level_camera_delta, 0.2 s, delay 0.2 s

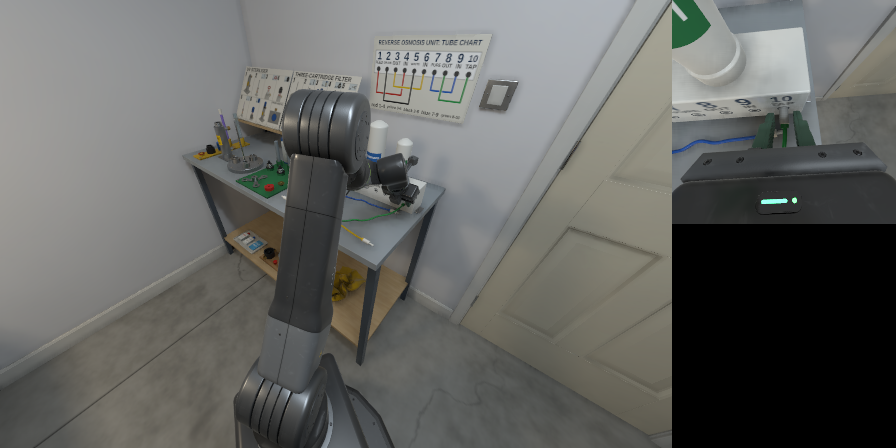R 247 456 702, 39 79 48, 77 0 -63, 26. Camera 512, 0 62 78, 100 0 0

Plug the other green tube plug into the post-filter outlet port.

R441464484500473500500
